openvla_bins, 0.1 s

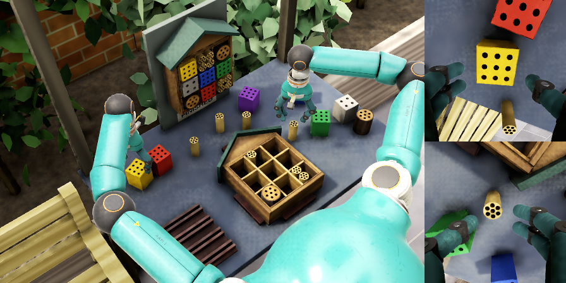R 250 -77 1518, 5 64 77, -95 -20 23, 41, tips 0 -29 145, 12 29 147, -12 29 147. L -225 64 1434, 4 64 77, 87 35 -34, 72, tips 0 45 145, 12 -44 147, -12 -43 147. Base. Camera 1222, -5 -64 -76

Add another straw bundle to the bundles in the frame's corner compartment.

128 128 128 128 128 128 83 128 128 128 128 128 128 128 128 128 128 128 128 128 128 128 146 128 128 128 128 128 128 128 128 128 128 128 128
